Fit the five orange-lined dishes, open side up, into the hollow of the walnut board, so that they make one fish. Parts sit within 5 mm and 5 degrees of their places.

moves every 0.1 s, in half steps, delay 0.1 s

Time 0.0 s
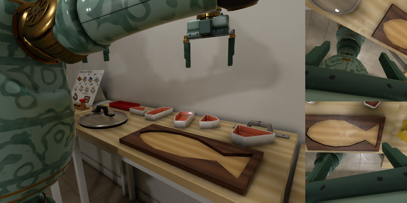C513 R541505386501600500588500453110e530471318 L443495434500600500588499453110e375437462

hold
R504506502
R511514506500502500460
R523530517500504500460e508506515
R537550527500506500460
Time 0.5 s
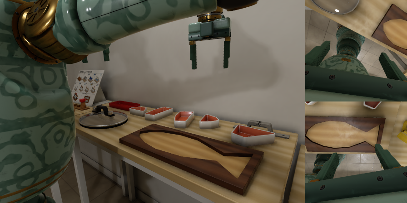C513 R543508388500600500587500451070e530471319 L443495434500600500588500453110e375437462

R549566534500506500460
R557574541502506499480
R560578541502508499500 L499498498
R560580541502508499500
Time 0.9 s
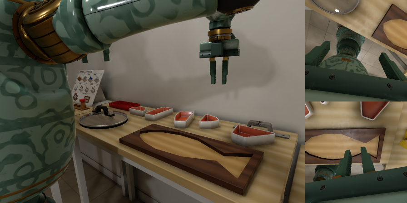C513 R555524397500600500585500447022e533470328 L443495434500600500588500453110e375437462

R560582541502508499500
R557584541502508499500
R552586535500508497500
R546588531500508497500
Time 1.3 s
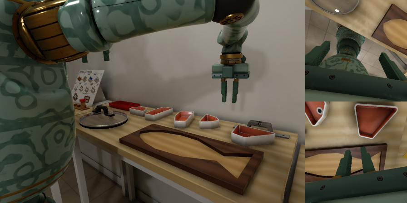C513 R566540404499600500582500442022e534472338 L443495434500600500588500453110e375437462

R535582525502506499500
R524572516503506497500e499524541
R515554508
R507534505502502499500
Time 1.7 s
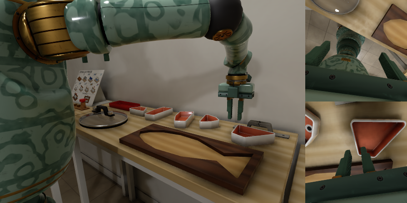C513 R573558409500600500579500439022e535478352 L443495434500600500588500453110e375437462

R501518502
hold
hold
R499498498
hold
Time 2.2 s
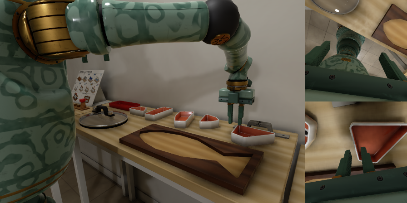C513 R573560409500600500579500438022e534480353 L443495434500600500588500453110e375437462

R500500500
R498504501
R498510504
R500520503
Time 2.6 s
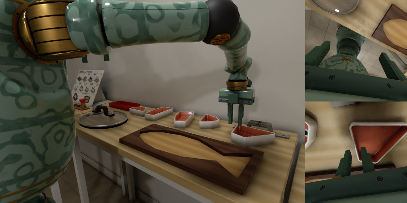C513 R573561409500600500579500438022e534480354 L443495434500600500588500453110e375437462

R500526500
R499526498
R500522500
R500518500
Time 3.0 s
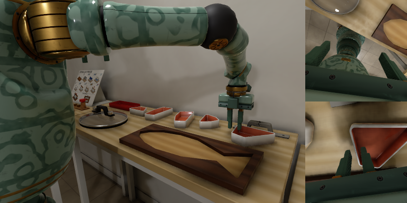C513 R573567410500600500579500438022e534483356 L443495434500600500588500453110e375437462

R497516500
R498510501
R500504500
hold
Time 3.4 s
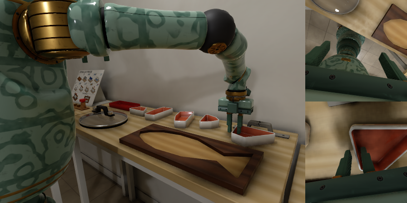C513 R573570410500600500579500438022e534485357 L443495434500600500588500453110e375437462

hold
R499498498502500499478
hold
R499500498500500500500
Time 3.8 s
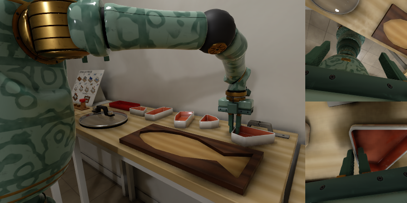C513 R573570410500600501579500438003e534484356 L443495434500600500588500453110e375437462

R500500500
hold
hold
R500488500
R499472498
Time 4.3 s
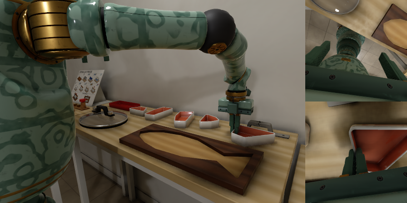C513 R573570410500600501579500438004e534484356 L443495434500600500588500453110e375437462

R499444498500496500500
R496422498500486500500
R485412489500462500500e503458460
R472414474499440498500
